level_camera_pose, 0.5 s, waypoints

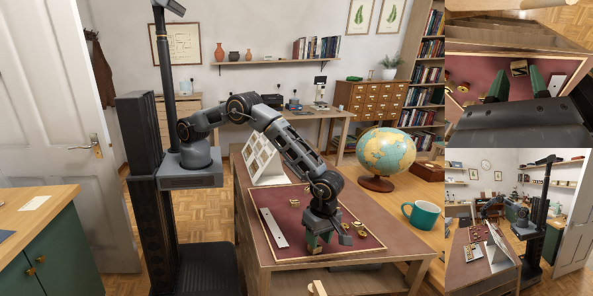R 274 512 497, 0 100 0, -95 0 -32, 40. Base. Camera 574, -1 38 93, 100 3 0
R568628374500600500405500468040 B500500500

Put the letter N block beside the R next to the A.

R569634374500600500405500469040
